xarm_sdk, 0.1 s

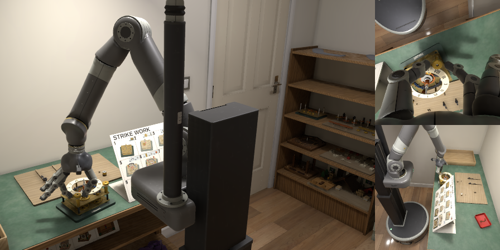R 419 246 115, 3 6 -100, 38 92 7, 34, tips 0 -30 176, 30 120 161, 0 27 178, -30 123 159. Base. Camera -746 699 842, 71 -61 -35, -65 -76 3
arm.set_servo_cartesian([419.5, 246.1, 115.0, 176.1, 0.0, 157.5])
arm.set_gripper_position(188)
arm.move_thumb(0.0, -29.5, 176.2)
arm.move_index(30.3, 119.8, 161.4)
arm.move_middle(0.0, 27.4, 178.0)
arm.move_ring(-30.3, 122.8, 158.7)
base.move(0.0, 0.0, 0.0)

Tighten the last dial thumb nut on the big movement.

arm.set_servo_cartesian([419.4, 246.6, 115.2, 176.2, 0.0, 157.4])
arm.set_gripper_position(155)
arm.move_thumb(0.0, -24.6, 176.2)
arm.move_index(30.3, 124.8, 156.4)
arm.move_middle(0.0, 23.4, 178.0)
arm.move_ring(-30.3, 125.5, 156.8)
base.move(0.0, 0.1, 0.0)
